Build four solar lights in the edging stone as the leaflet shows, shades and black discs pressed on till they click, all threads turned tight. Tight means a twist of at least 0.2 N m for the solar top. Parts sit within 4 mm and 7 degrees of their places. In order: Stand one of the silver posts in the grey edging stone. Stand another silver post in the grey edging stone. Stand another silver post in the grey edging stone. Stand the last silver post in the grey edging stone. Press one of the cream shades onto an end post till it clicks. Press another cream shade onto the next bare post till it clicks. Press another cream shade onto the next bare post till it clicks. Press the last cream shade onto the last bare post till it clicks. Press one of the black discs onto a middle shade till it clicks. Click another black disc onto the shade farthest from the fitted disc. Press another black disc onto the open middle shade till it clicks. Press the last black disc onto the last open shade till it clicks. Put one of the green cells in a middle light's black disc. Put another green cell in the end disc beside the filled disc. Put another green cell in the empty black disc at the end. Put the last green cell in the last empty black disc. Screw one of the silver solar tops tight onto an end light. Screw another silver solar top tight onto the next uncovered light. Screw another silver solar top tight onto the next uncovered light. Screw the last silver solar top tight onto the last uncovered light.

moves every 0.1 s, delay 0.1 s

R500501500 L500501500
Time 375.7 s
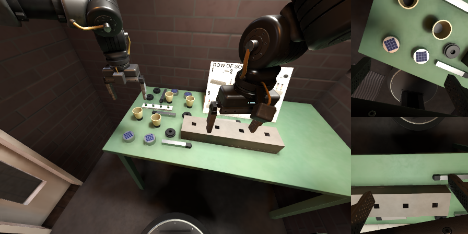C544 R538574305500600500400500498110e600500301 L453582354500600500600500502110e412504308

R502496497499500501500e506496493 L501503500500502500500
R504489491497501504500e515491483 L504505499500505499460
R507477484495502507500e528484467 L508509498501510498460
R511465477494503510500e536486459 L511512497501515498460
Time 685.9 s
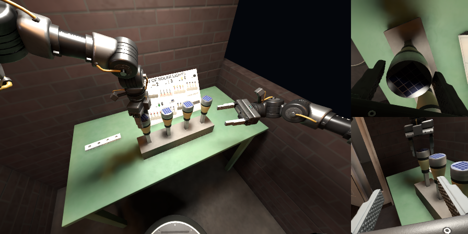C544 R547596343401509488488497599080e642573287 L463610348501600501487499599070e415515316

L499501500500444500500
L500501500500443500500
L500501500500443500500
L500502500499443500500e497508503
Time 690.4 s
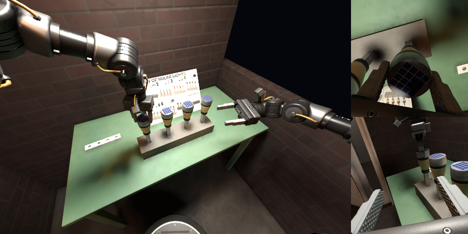C544 R547596343401509488488497599080e642573287 L463611348500600500404500527058e418512315

L500501500501561500500e497501500
L500501500501561500500
L500501500500560500500e498499499
L500501500500561500500e497501500
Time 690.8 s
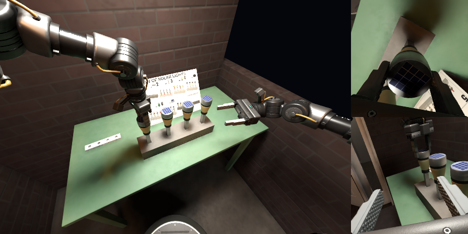C544 R547596343401509488488497599080e642573287 L463611348500600501464499593058e418512315

L500501500500561500500
L500501500500558500500e497501500
L500501500500545500500
L500501500500531500500
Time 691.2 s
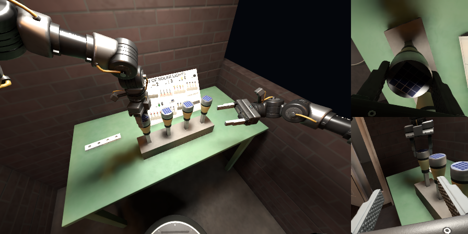C544 R547596343401509488488497599080e642573287 L463611348500600500533499594058e417513315

L500501500500523500500
L500501500500521499500
L500501500500521500500
L500501500500520500500
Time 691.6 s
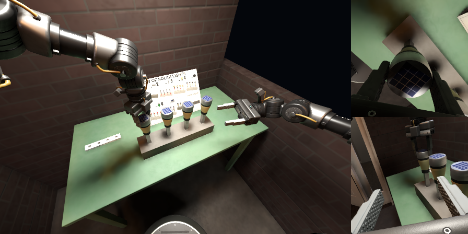C544 R547596343401509488488497599080e642573287 L463611348500600500559500581058e418512314

L500501500501516500500
L500501500501511500500
L500501500500499500500
hold
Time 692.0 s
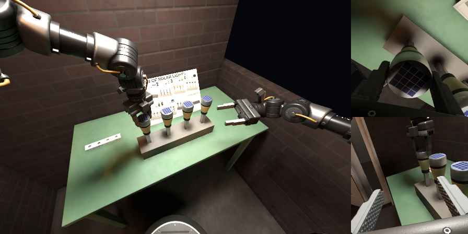C544 R547596343401509488488497599080e642573287 L463611348501600500566499575058e419511314

hold
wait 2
L500501500500500500515
hold
hold
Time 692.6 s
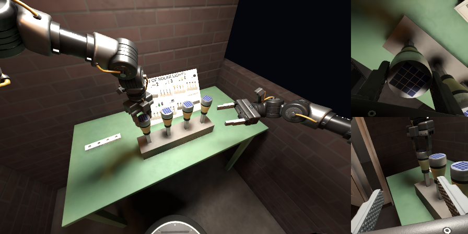C544 R547596343401509488488497599080e642573287 L463611348501600500564499577073e419511314

hold
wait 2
L500490500
L498482501500499499527
L487486510500493496500
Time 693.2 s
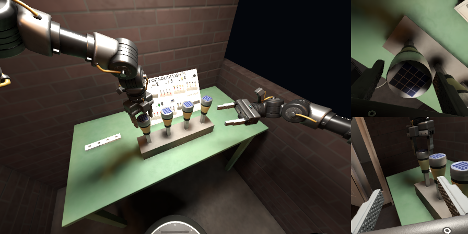C544 R547596343401509488488497599080e642573287 L463608348501600500564499577073e418509313

L475501519500487494500e466515500
L464517527500483492500e458529504
L461526530501482491500
L461530531501482491500
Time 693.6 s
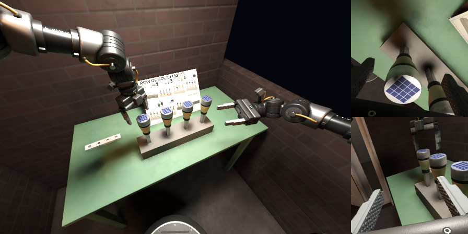C544 R547596343401509488488497599080e642573287 L452611358511599502546494588100e404518313

L462528530502482491500e462538500
L461527529502482491500
L458526530503481491500
L458523531504482491500
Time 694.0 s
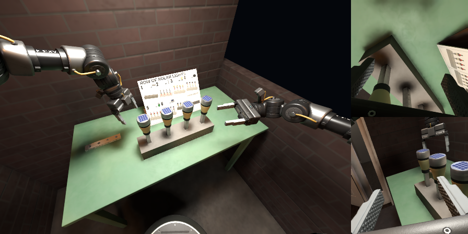C544 R547596343401509488488497599080e642573287 L438620368521598507525488596100e390532313

L459520530504482492500
L466514525503485493500
L476509518503490495500
L487505510502495497500
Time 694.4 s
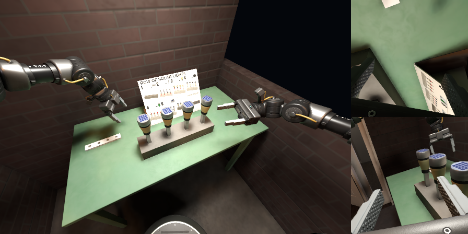C544 R547596343401509488488497599080e642573287 L422628380529594517500482598100e383541311

hold
hold
hold
hold
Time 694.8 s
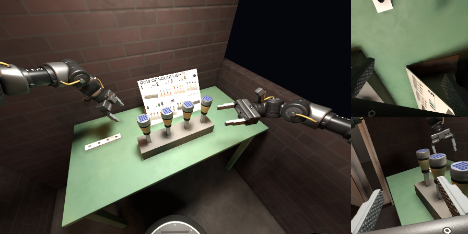C544 R547596343401509488488497599080e642573287 L421628381530594518498482598100e383541311

hold
hold
hold
hold
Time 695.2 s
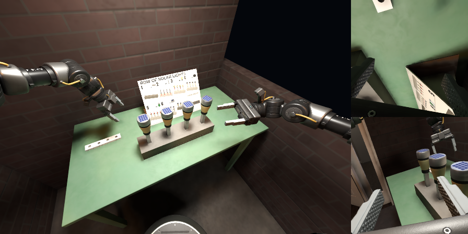C544 R547596343401509488488497599080e642573287 L421628381530594518499481598100e383541311

hold
hold
hold
hold
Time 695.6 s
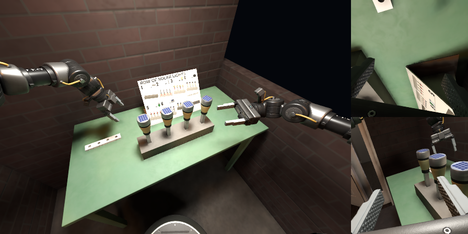C544 R547596343401509488488497599080e642573287 L421628381530594518499481598100e383541311

done
